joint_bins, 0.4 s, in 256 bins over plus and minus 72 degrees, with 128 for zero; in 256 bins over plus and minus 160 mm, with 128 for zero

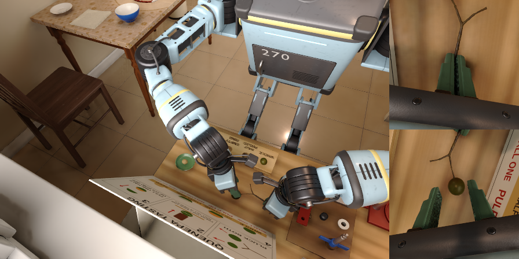R joints 113 20 -96 83 99 -65 -62, 538 -9 58, -6 35 -93, 86 49 13, 38. L joints 113 30 -102 91 95 -63 -41, 523 93 14, -5 -26 -97, -99 17 0, 3. Torso joints 385. Base. Camera 828 74 743, -50 -34 -80, -47 88 -8

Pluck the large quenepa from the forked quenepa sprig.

127 127 128 125 128 128 124 88 128 128 128 128 128 128 128 0 128 128 128 128
